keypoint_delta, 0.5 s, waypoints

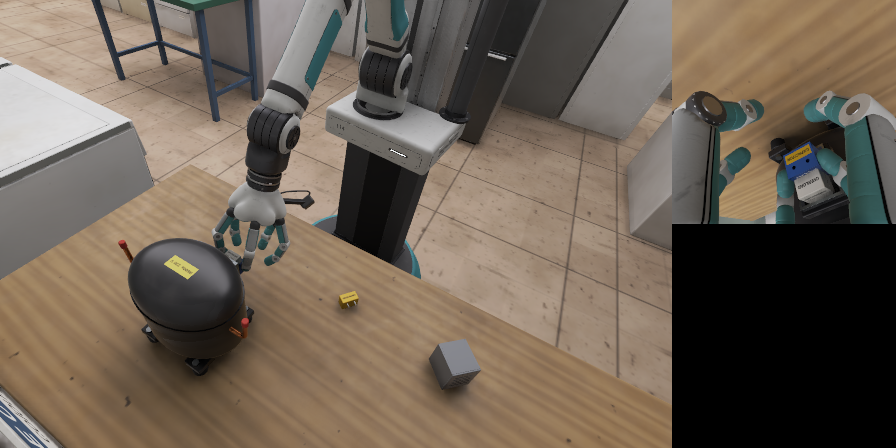R -121 550 456, -19 95 -27, -49 -33 -81, 67, tips 0 -42 147, 40 -13 147, 23 34 146, -23 34 146, -40 -13 147. Base. Camera 635, 7 71 71, 100 -9 0

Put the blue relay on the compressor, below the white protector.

R503502506506503509495495490t500494500i506498500m500509500r499508500l494498500
